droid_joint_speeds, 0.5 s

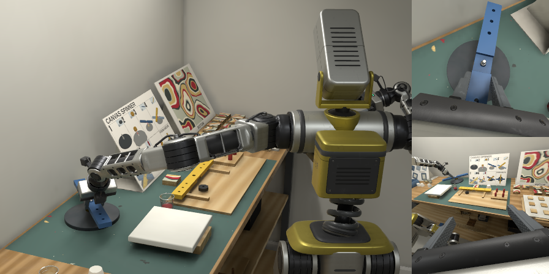R joints 46 38 -18 94 -67 87 -57, 465 -139 275, 0 94 -34, 99 4 11, 110. L joints 87 131 -110 76 -55 41 -48, 113 744 70, 52 24 -82, 42 -91 0, 39. Torso joints 388. Base. Camera -1421 424 877, 94 -2 -35, -2 -100 1

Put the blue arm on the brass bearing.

[0.00, 0.00, 0.00, 0.00, 0.00, 0.00, 0.00, 0.00, 0.03, -0.01, -0.04, -0.02, 0.01, -0.02, -0.02, 1.00, 0.000, 0.000, 0.000, 0.000]
